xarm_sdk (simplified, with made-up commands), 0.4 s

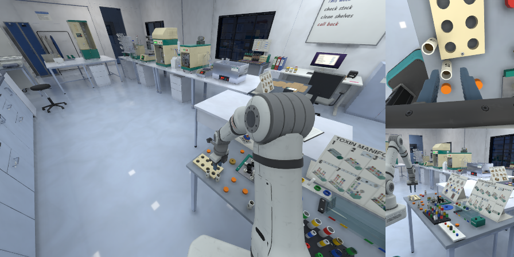R 501 168 112, 0 -1 -100, 84 -54 0, 32. Base. Camera 7 175 746, 77 22 -60, 28 -96 0
arm.set_servo_cartesian([501.2, 167.7, 111.6, 179.9, 0.6, 57.5])
arm.set_gripper_position(250)
base.move(0.0, 0.0, 0.0)

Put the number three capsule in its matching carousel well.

arm.set_servo_cartesian([489.2, 215.4, 82.7, 180.1, 0.6, 47.3])
